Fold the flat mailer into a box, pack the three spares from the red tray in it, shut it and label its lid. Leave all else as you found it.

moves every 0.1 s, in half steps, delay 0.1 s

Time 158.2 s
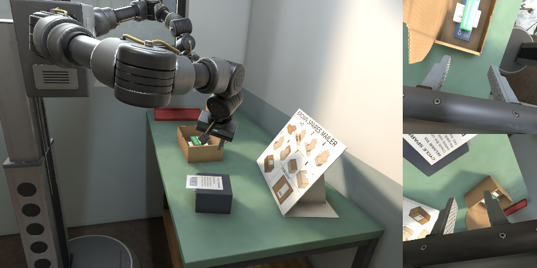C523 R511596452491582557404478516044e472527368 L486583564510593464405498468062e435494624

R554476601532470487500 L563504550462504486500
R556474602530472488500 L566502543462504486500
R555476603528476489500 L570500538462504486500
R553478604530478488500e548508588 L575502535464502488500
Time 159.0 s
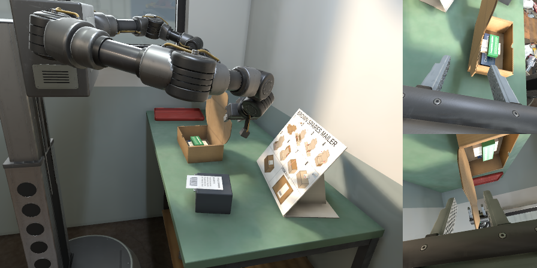C523 R530588494477554581404499473044e491532401 L514587580520565426404500473062e434516629

R493522538 L536526515
R496506512
hold
hold
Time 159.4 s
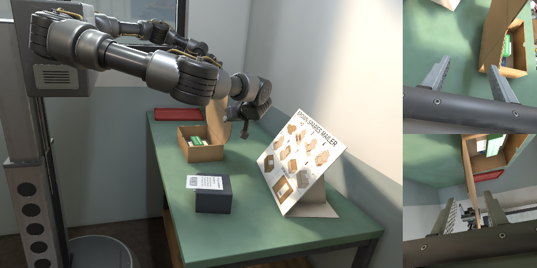C523 R529591501477553582404500472044e493536408 L520591583520564426404500473062e441522622

hold
hold
hold
R501502497 L502500499
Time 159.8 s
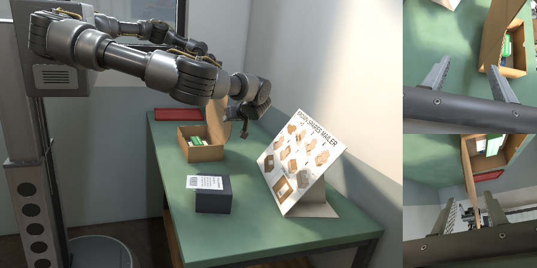C523 R530592501477553582404500473044e493537408 L521592583521564426404500473062e441521622

L502500499
hold
hold
hold
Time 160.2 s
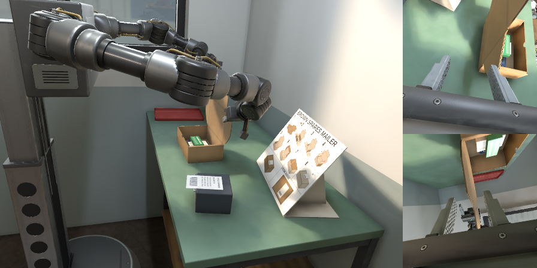C523 R530592501477553582404500473044e493537408 L521592583521564426404500473062e441522621

R493514522500500500488 L499512496
R485526543 L498522489
R480536558 L496532483
R482534560499500498500 L499532484
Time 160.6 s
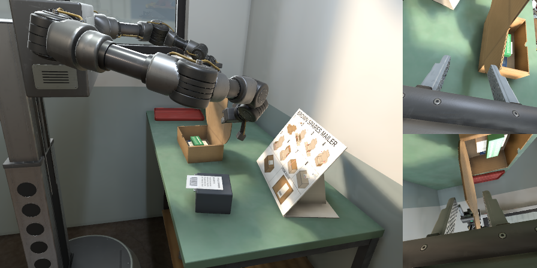C523 R528595506477553582404500473034e493539410 L521594582521565426404500473062e442523621

R483534551 L499532484
R487524539 L497528485499498498500
R491514523 L498516489
hold
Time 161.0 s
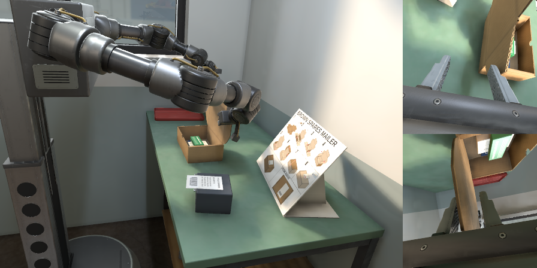C523 R525602516477553581404500473032e493544418 L520601578522564426404500472062e442528620

hold
R500500500500500500468
hold
hold
hold
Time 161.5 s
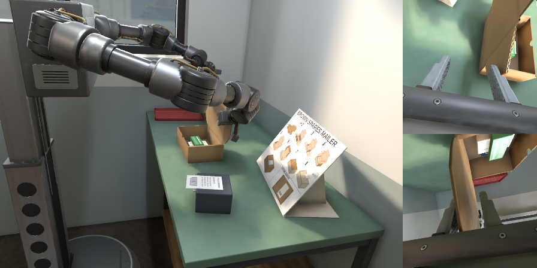C523 R525602516477553581404500473032e493544418 L520601578522564426404500472062e442528620

hold
hold
L497500499
L490500499
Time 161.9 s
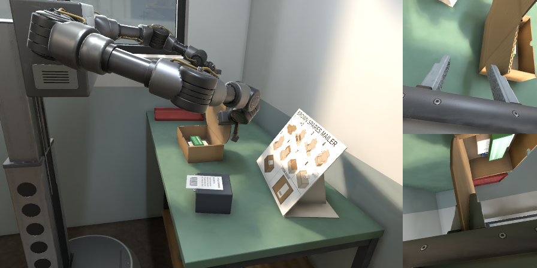C523 R525601516477553581404500473003e493544418 L520601578522564426404500472062e442528620

L478500500
L466500496
L459500488
L455500479
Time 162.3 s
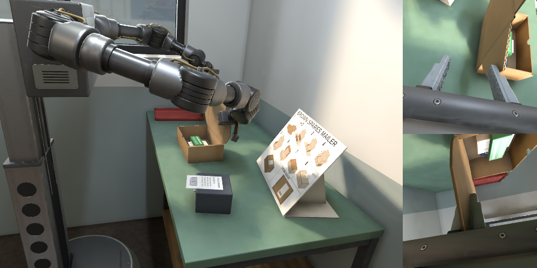C523 R524601516477553581404500472003e493544419 L517601578522564426404501472062e439527624

L458498472
L464498464
L474498460
L483500456
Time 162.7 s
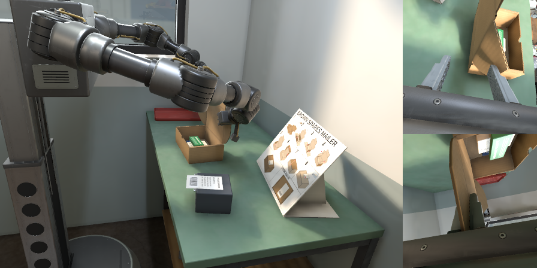C523 R524601516476553581404500471003e493544419 L509601573522564427404501472062e433526629

L492500455
L503500453
L512498456498500501492
L519498459
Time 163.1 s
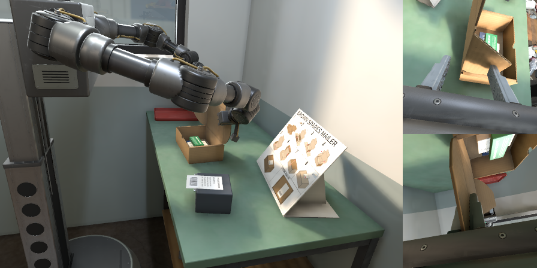C523 R524601516476553581404500472003e493544419 L507601564522564426404501472062e434527629

L522500460500500500478
L522500464
L521500470500500500484
L519500478
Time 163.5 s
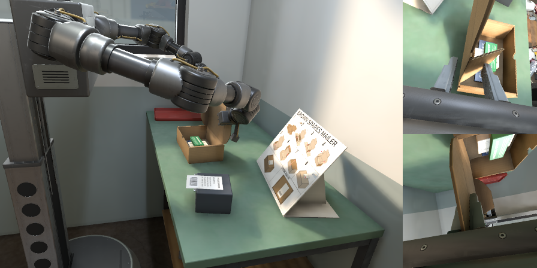C523 R525601516477553581404500472003e493544418 L511601557521564426404500473040e438528624

L518500484500498500493
L510500486
L502500492
L497500495
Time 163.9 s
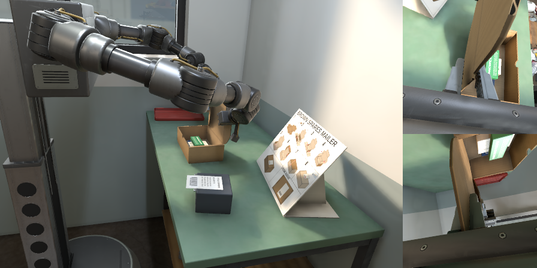C523 R525601516477553581404500473003e493544418 L514601553521564426404500472020e441528621

hold
hold
L501500502500500500480
hold
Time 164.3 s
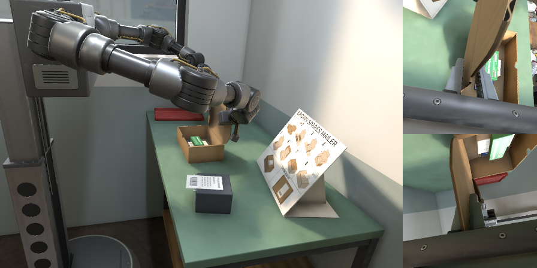C523 R525601516477553581404500473003e493544418 L513601552522564426404500472020e441528621

hold
hold
hold
hold
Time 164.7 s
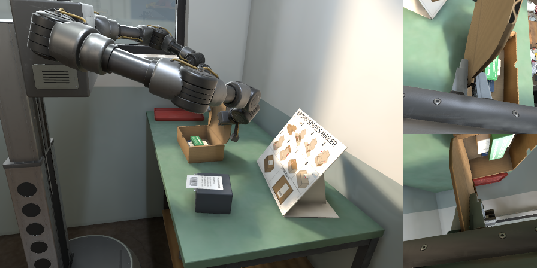C523 R525601516477553581404500472003e493544419 L513601552521564426404500473008e441528621

hold
hold
L499498498
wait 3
R500500500500500500527 L500498500
hold
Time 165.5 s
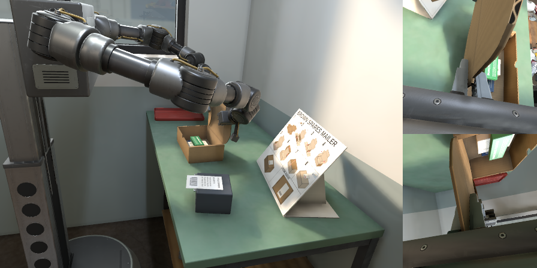C523 R525601516477553581404500472003e493544418 L513601552521564426404500473008e441528621

hold
hold
hold
hold
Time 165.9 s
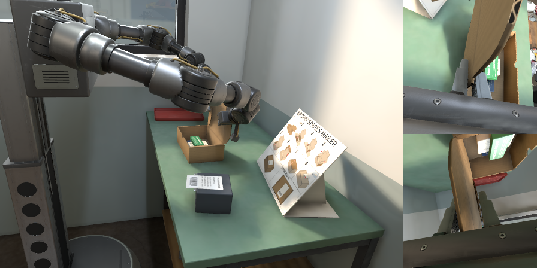C523 R525602516477553581404500472030e493544419 L513601552521564426404500473008e441528621

R501488487500500500532
R509466466
R517442446
R522430431
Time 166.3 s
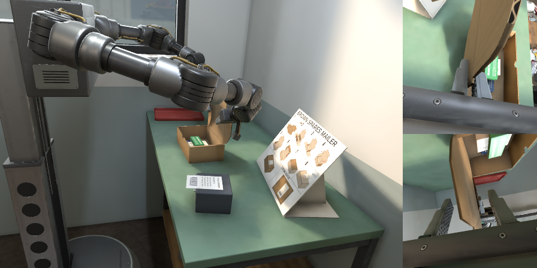C523 R526597512477553581404500472062e493542416 L513601552521564426404500473008e441528621

R537438436
R560464449
R573500476
R567540504
